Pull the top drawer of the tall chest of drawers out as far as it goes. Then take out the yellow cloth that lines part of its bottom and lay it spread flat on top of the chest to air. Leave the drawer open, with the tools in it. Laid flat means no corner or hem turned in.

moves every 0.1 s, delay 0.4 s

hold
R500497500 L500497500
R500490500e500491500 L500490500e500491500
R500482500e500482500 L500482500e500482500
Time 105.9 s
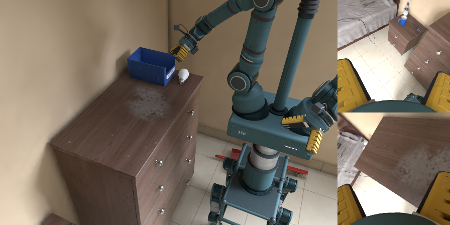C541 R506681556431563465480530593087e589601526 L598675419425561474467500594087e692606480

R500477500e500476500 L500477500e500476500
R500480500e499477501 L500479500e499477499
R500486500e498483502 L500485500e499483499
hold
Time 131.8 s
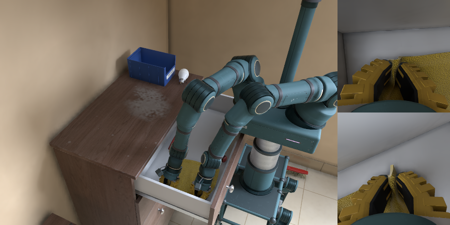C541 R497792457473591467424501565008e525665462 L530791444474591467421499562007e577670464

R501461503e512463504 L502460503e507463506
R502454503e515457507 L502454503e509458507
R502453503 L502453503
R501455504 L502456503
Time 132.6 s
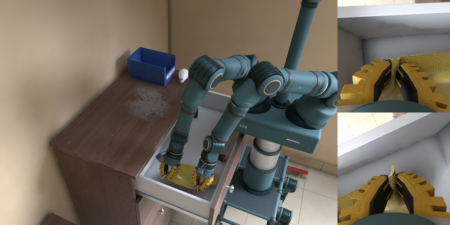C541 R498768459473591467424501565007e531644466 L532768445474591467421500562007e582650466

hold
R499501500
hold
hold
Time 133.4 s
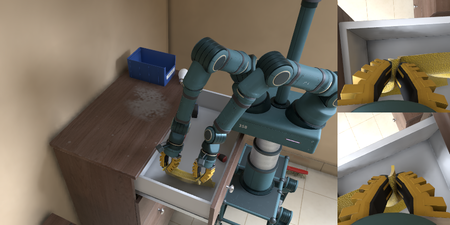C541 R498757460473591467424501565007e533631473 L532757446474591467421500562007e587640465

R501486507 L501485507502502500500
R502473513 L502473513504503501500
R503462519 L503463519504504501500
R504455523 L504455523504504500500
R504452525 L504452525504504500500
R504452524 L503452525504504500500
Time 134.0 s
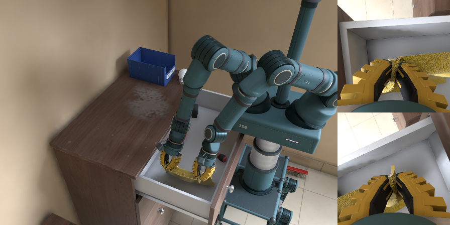C541 R498755461473591467424501565007e533629475 L532755447474591469422499563007e588638464

R504450524 L503451525504504500500
R503456523 L503456523504503500500
R502463520 L503463520503502500500
R501468517 L502468517503502499500
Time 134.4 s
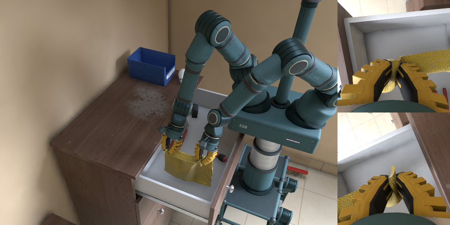C541 R500737470473591467424500565007e537612492 L534737456471593475426495567007e598625462

R501470516 L500471517503502499500
R501474517 L499474517503502500500
R499478517 L498477518502502500500
R496479518500500500500 L497478518502502500500
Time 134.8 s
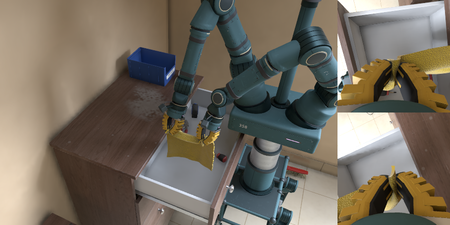C541 R501719479473590467424501565007e543599519 L535719465470593481429491570007e609616460

R493475525e501522574 L493475525503502500500
R489470534 L490471534503503500500
R484471543 L485472543504503500500
R480478546 L480478547504503500500
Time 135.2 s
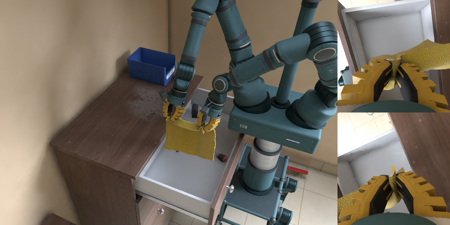C541 R502708486473591467423501564007e545599547 L535708472470594485431489571006e615612460

R476486546501499500500 L475486547504503500500
R473491545 L473491546504503500500
R472495546 L472495547504503500500
R471497547 L471496547504504500500
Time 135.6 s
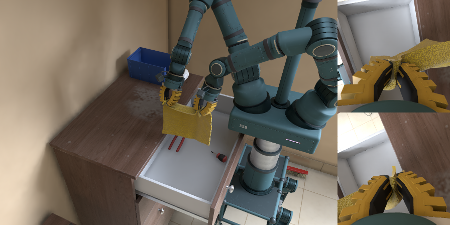C541 R498697499473590467423501564007e547611579 L531697486469595491434486573006e615610463

R470497547 L471497548504504500500
R470497546e503528522 L471498546504503501500
R471497546500500500500e500530521 L471498547505503501500e475521530
R471498546e499526517 L471497547505503500500
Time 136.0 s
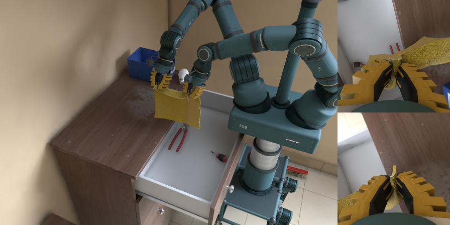C541 R487692518473591467423500564007e553623596 L521692505469595497436482575006e605614470

R470498547 L470497547504503500500
R470499545 L470500545504503500500
R469508533 L469509533502502501500
R468521516 L469521516
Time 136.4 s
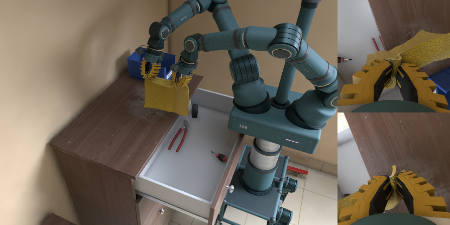C541 R475691537474591467423501563007e554634605 L509691525470595504440477577006e594623481

R472531494 L472531494496499502500
R480534476 L479535476493499504500
R486534466 L485535466490499505500
R488534464 L488535463490498505500
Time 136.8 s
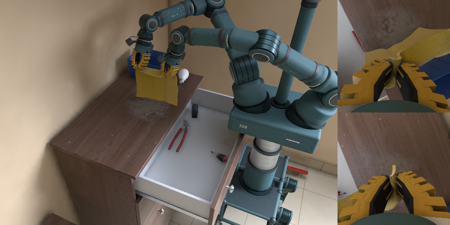C541 R463691556474591467423501563007e552642609 L497692543470595510443474578006e584636496

R488535465 L487535465490498504500
R487536465 L487537465490498504500
R487535465 L487536465490498504500
R488535465 L488535465490498504500
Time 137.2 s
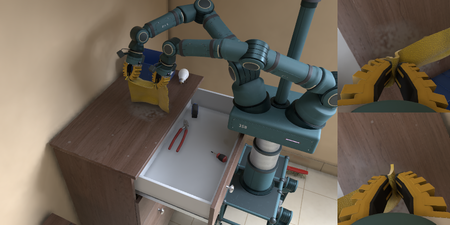C541 R454705549474591467423501563007e539648606 L487705536467594502443478580006e579646499

R488535466 L488535466490498504500
R487535466 L488535466491498504500
R488532468 L488532467491498504500
R489529470 L489529469491497504500
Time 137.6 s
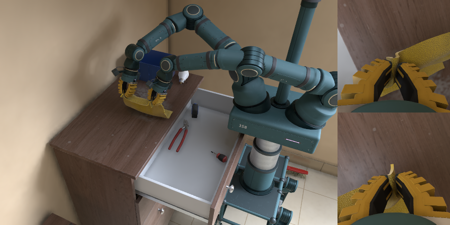C541 R448720535474591467423501563007e527653599 L482720522461591488442486580006e576653497

R491523474 L490523474492497504500
R492517477 L491517478494498503500
R492512480 L492512480495498503500
R493510482 L494510481495498502500
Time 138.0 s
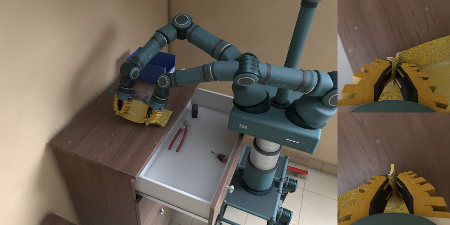C541 R443734521474591467423501563007e515662591 L477734508457587475440494580006e573663496

R496507488 L496507487496499502500
R498503494500499500500
hold
L500500501
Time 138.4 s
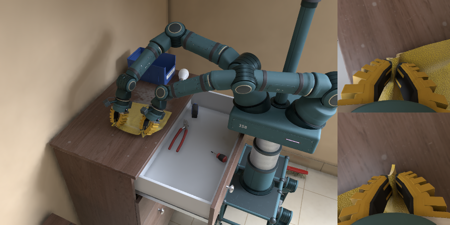C541 R439742511474591467423501563007e508668584 L473742498454582466438498578006e572672497

hold
hold
L500500500
R500501500 L500501500
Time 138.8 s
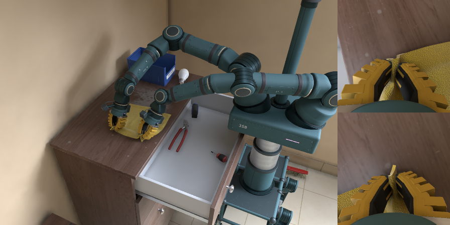C541 R438744508474591467422501563007e505670581 L472744495453580462437500578006e572675497

R500504500 L500504500
R500506500 L500506500
R500507500 L500506500
R500506500 L500506500
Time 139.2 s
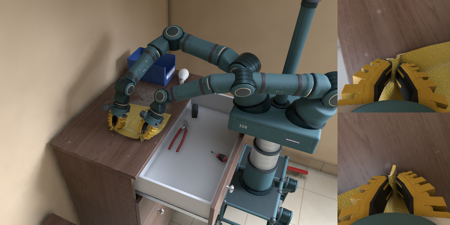C541 R438744508474591467422501563007e506670581 L472744495453580462437500578006e572675497

R500506500 L500507500
R500500500 L500500500500500500490
hold
hold
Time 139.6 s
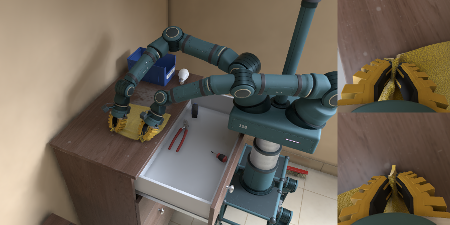C541 R438746508474591467422501563007e505671581 L471746495453580462437500578006e572677497

hold
hold
hold
R499501500500500500507 L500501499500500499514
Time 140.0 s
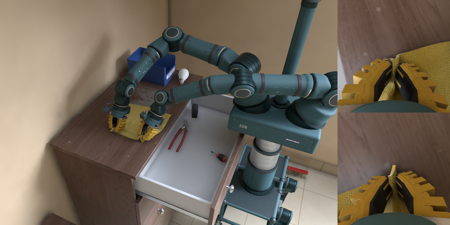C541 R438746508474591467422501563007e505671581 L471746495453580462437499578004e572676497

R497502500500500500518 L501502498500500499524
R494502500 L502502497
R492502499500500500524 L503502495500500500535
R491502499 L503502493
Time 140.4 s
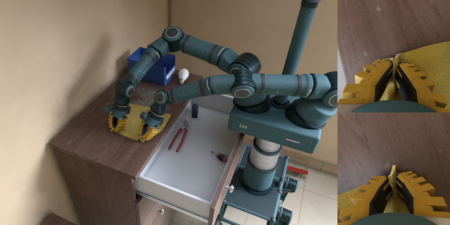C541 R438746508474591467422501563007e505671581 L471746495453580462437500578003e572677497

R491502498500500500505 L502502493499500500540
R491502498 L502502494499500500538
R491502498 L502502495500500500519
R492502499 L502502495
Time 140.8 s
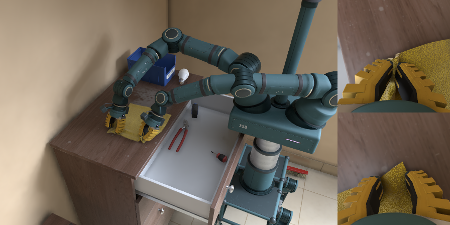C541 R436746508474591467422501563036e505672580 L472746494453580463437500578003e572675496

R494502499 L501502495
R496502499 L501502496
R497500500 L501500497
R498491500 L502491498
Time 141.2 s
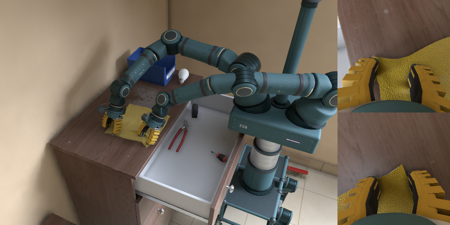C541 R432746507474591467422501563043e503674578 L473746492453580462437500578046e572673494

R499479500500501501505 L504479497
R501465503 L509466495
R504456507499501501513 L516460493500501499510
R506452513498501502500 L521459491500502499500
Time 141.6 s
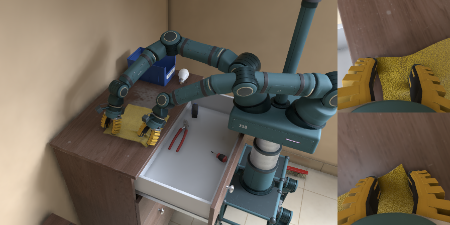C541 R431746507474591467422501563043e503675577 L474746490453580462437500578047e572672493

R507452517497502503523 L525461489500502499520
R509454520496502503500e523472521 L528466487501502498500
R510453522495502503508e526472522 L529467486501503498508
R511454522496502504500e527476521 L529468487501503498500
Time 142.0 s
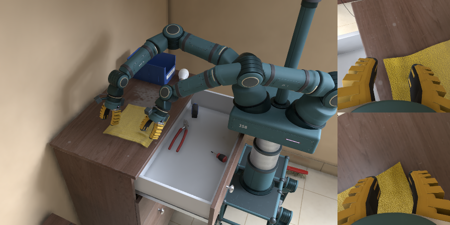C541 R432731509472590466423500564047e505667580 L478732488453580463438500578047e575659490

R510456522496502504507e527480520 L529468487501503499507e526462487
R509459521496502503500 L527470488501503499500
R508462519496502503503 L525473489500502499503
R507472513 L519481492500502498500
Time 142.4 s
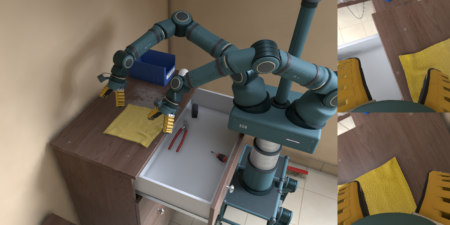C541 R436711517467586462425500566077e514655588 L490718483453581465441500581077e583638483

R504482509498501501500 L512487494
R501492504 L505494497
R499498502
hold
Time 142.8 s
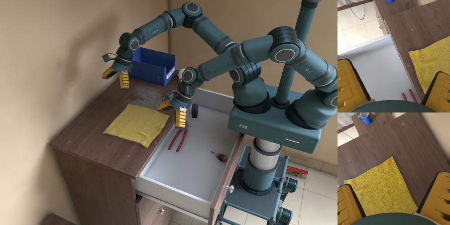C541 R440695525461583459427500568087e525648595 L501706478452582467444501583087e594624478

R500500500
hold
hold
hold
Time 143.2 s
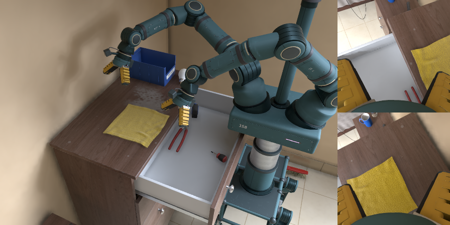C541 R440691527461582458428500569087e528646597 L503703477453582468445501583087e597621476

hold
hold
hold
hold
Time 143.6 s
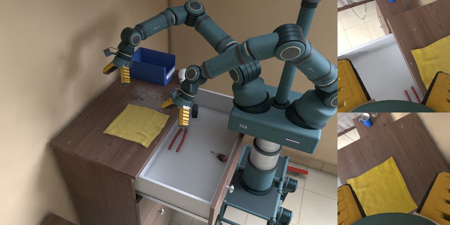C541 R441691527461582458428500569087e528647597 L503704477453582468445501583087e597621476

hold
hold
hold
hold
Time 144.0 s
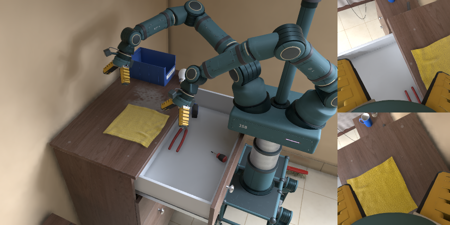C541 R441691527461582458428500569087e528647597 L503704477453582468445501583087e597621476

done
